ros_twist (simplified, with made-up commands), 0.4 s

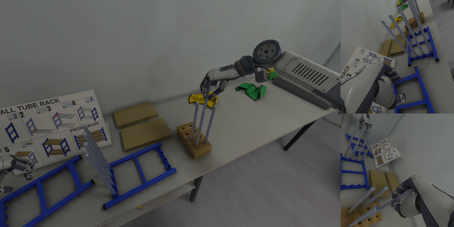R 596 -154 320, 11 20 -97, 25 94 22, 4, tips 15 37 124, 23 57 125, 6 56 125, -10 41 57, -22 41 51. L 308 455 206, 0 0 -100, -83 56 0, 30, tips 16 -24 124, 24 -70 126, 6 -70 125, -10 -40 66, -21 -39 60. Base. Camera 133 0 631, 75 0 -66, 0 -100 0

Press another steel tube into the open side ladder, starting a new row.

right_twist: {linear: {x: 0.012, y: 0.148, z: 0.028}, angular: {x: 0.00, y: -0.01, z: 0.27}}
right_gripper: {position: 0.000}
right_thumb: {thumb_x: 0.000, thumb_y: 0.000, thumb_z: 0.000}
right_index: {index_x: 0.000, index_y: 0.000, index_z: 0.000}
right_middle: {middle_x: 0.000, middle_y: 0.000, middle_z: 0.000}
right_ring: {ring_x: 0.000, ring_y: 0.000, ring_z: 0.000}
right_little: {little_x: 0.000, little_y: 0.000, little_z: 0.000}
left_twist: {linear: {x: 0.000, y: 0.000, z: 0.000}, angular: {x: 0.00, y: 0.00, z: 0.00}}
left_gripper: {position: 0.030}
left_thumb: {thumb_x: 0.000, thumb_y: 0.000, thumb_z: 0.000}
left_index: {index_x: 0.000, index_y: 0.000, index_z: 0.000}
left_middle: {middle_x: 0.000, middle_y: 0.000, middle_z: 0.000}
left_ring: {ring_x: 0.000, ring_y: 0.000, ring_z: 0.000}
left_little: {little_x: 0.000, little_y: 0.000, little_z: 0.000}
cmd_vel: {linear: {x: 0.000, y: 0.000}, angular: {z: 0.000}}
